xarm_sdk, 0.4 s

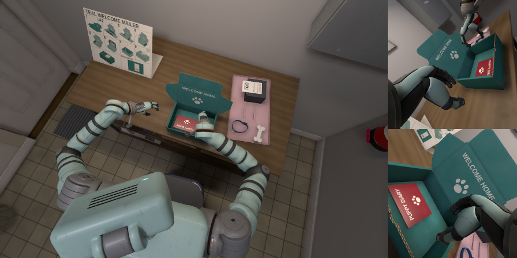R 478 -59 920, 7 -6 -100, 97 25 5, 56, tips 13 3 104, 18 73 105, 3 70 105. L 459 200 951, 18 -19 -96, -68 69 -26, 35, tips 13 -15 105, 18 -63 105, 3 -64 105. Base. Camera 140 -92 1797, 31 7 -95, 26 -97 1
right.set_servo_cartesian([477.8, -59.0, 920.2, 177.0, 4.3, 104.3])
right.set_gripper_position(587)
right.move_thumb(12.7, 3.2, 104.4)
right.move_index(18.1, 72.7, 105.5)
right.move_middle(3.4, 70.2, 105.2)
left.set_servo_cartesian([458.6, 199.8, 950.7, -164.8, -0.2, -135.4])
left.set_gripper_position(374)
left.move_thumb(12.7, -15.4, 104.6)
left.move_index(18.0, -63.4, 105.4)
left.move_middle(3.5, -63.5, 105.1)
base.move(0.0, 0.0, 0.0)

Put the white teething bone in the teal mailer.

right.set_servo_cartesian([471.8, -128.4, 923.5, 175.4, 9.3, 120.6])
right.set_gripper_position(475)
right.move_thumb(12.8, 11.9, 104.4)
right.move_index(18.1, 66.1, 105.5)
right.move_middle(3.4, 67.8, 105.1)
left.set_servo_cartesian([458.7, 200.1, 950.6, -164.8, -0.1, -135.4])
left.set_gripper_position(371)
left.move_thumb(12.5, -15.3, 104.6)
left.move_index(18.2, -63.4, 105.7)
left.move_middle(3.9, -63.0, 105.5)
base.move(0.0, -0.1, 0.0)
